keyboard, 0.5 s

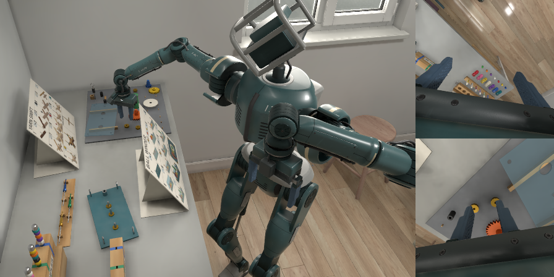R -367 1054 1466, 0 100 0, -96 0 28, 40. L 169 685 653, 0 100 0, 71 0 -71, 110. Base. Camera 1932, 1 63 78, 100 -2 0

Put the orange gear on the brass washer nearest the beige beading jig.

R> d17 f8 w105
